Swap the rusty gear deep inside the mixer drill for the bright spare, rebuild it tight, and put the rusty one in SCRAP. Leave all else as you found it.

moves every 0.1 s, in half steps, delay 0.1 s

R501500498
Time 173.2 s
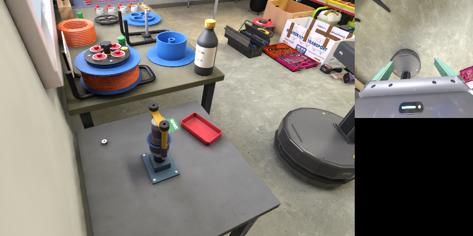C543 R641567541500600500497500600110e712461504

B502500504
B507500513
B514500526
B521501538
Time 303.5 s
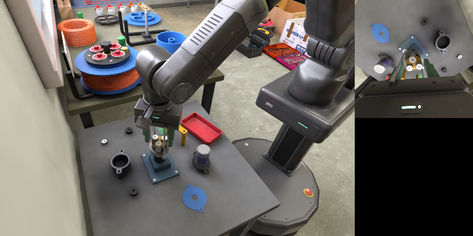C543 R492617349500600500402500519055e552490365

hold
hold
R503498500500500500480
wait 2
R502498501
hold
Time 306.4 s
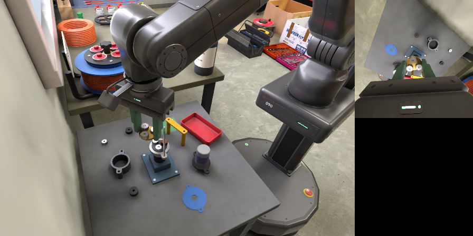C543 R486597334500600500412500547042e559485364

R508592459500526500500
R511594458500526500500
R515592459499526502500
R520590460499524502500
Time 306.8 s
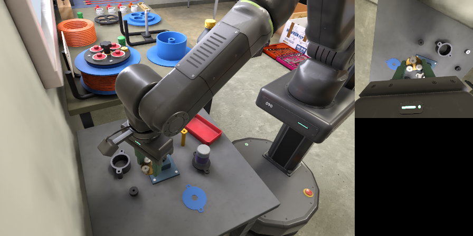C543 R487618325500600501423500564042e552496354

R523584465500522500500
R523576469498522499500
R518554476497516500500
R512530487499508502500
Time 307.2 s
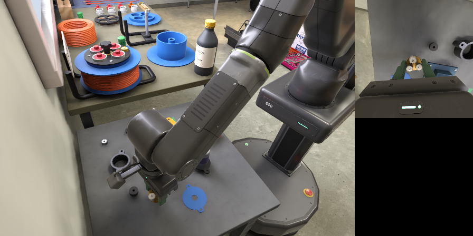C543 R492636318500600500435500576042e549508345

R506512495500504500500
hold
hold
hold
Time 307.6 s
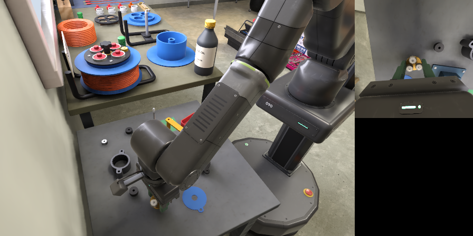C543 R493639316500600500437500578042e549511343

hold
R502504501
R502512501
R502516501499502502500
R502514501
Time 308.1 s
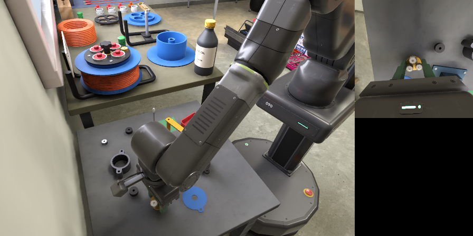C543 R493641316500600500437500578042e548512343

R502508501500500500500
hold
hold
R500498500500500500513
hold
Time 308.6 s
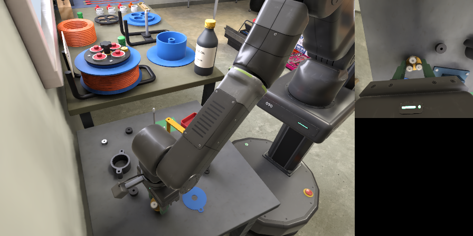C543 R493642316500600500438500578042e548513342

hold
hold
hold
hold
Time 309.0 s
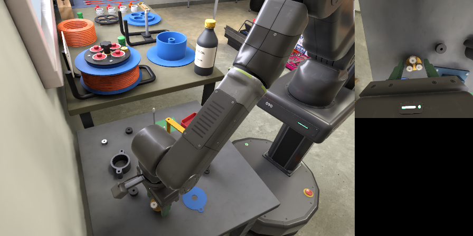C543 R493642316500600500438500578055e548513342

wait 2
R502486501
R502468501
R502440507499502502500
R504420515
